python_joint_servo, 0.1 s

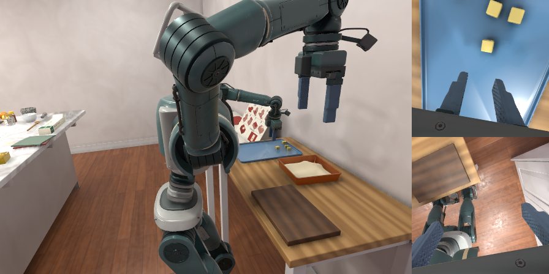R joints 6 135 28 106 -35 102 -148, 294 -295 432, 0 0 -100, 0 -100 0, 110. L joints 102 70 -112 91 -96 83 26, 456 471 88, 0 18 -98, 8 -98 -18, 36. Torso joints 437. Base. Camera 36 -797 563, 3 94 -33, 100 -5 -5
right.servo_j([0.110, 2.364, 0.495, 1.853, -0.612, 1.784, -2.578])
right.gripper.move(0.110)
left.servo_j([1.772, 1.219, -1.957, 1.585, -1.678, 1.443, 0.451])
left.gripper.move(0.036)
torso.move(0.437)
base.move(0.000, 0.000, 0.000)

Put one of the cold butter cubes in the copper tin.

left.servo_j([1.686, 1.158, -1.932, 1.378, -1.549, 1.345, 0.365])
